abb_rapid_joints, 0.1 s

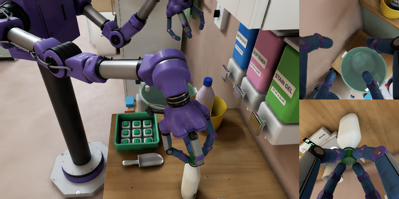R joints 77 17 28 36 -104 -12, 860 -500 1099, 33 -9 -94, 84 49 25, 28, tips 0 -24 179, 23 -1 179, 0 24 178, -24 0 179. L joints 52 -11 93 107 156 -143, 735 170 1197, 50 -6 -87, 15 -98 16, 100, tips 0 60 179, 59 0 179, 0 -59 179, -59 0 179. Camera 858 -929 1622, -23 75 -62, 96 28 -1
T_ROB_R: MoveAbsJ [77.3,17.1,28.3,36.3,-103.7,-11.6], vmax, fine, tool0;
T_ROB_R: g_MoveTo 28.2;
T_ROB_R: Set_thumb [0.0,-23.8,178.7];
T_ROB_R: Set_index [23.4,-0.7,179.1];
T_ROB_R: Set_middle [0.1,24.0,178.3];
T_ROB_R: Set_ring [-24.4,0.2,178.6];
T_ROB_L: MoveAbsJ [52.4,-10.7,93.1,106.6,155.5,-143.3], vmax, fine, tool0;
T_ROB_L: g_MoveTo 99.6;
T_ROB_L: Set_thumb [0.0,60.0,178.9];
T_ROB_L: Set_index [59.3,0.0,178.7];
T_ROB_L: Set_middle [0.0,-59.3,178.7];
T_ROB_L: Set_ring [-59.2,0.0,178.7];

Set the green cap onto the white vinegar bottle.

T_ROB_R: MoveAbsJ [77.2,17.1,28.3,36.5,-103.9,-11.6], vmax, fine, tool0;
T_ROB_R: g_MoveTo 13.4;
T_ROB_R: Set_thumb [0.0,-14.0,173.7];
T_ROB_R: Set_index [7.1,-1.9,170.8];
T_ROB_R: Set_middle [0.6,11.4,172.3];
T_ROB_R: Set_ring [-9.8,-1.5,171.6];
T_ROB_L: g_MoveTo 99.4;
T_ROB_L: Set_thumb [0.0,59.7,179.2];
T_ROB_L: Set_index [59.7,0.0,178.8];
T_ROB_L: Set_middle [0.0,-59.7,178.8];
T_ROB_L: Set_ring [-59.7,0.0,178.8];
